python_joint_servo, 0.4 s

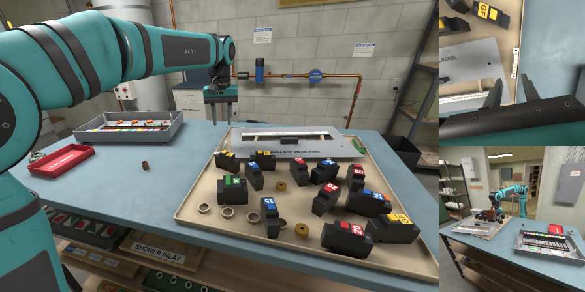R joints -12 5 90 0 85 -25, 697 139 1000, 0 1 -100, -61 80 1, 39. Base. Camera 191 -280 1268, 66 57 -49, 63 -78 -6
arm.servo_j([-0.213, 0.089, 1.567, 0.006, 1.481, -0.437])
arm.gripper.move(0.039)
base.move(0.000, 0.000, 0.000)

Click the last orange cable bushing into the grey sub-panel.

arm.servo_j([-0.036, 0.068, 1.590, 0.003, 1.485, -0.649])
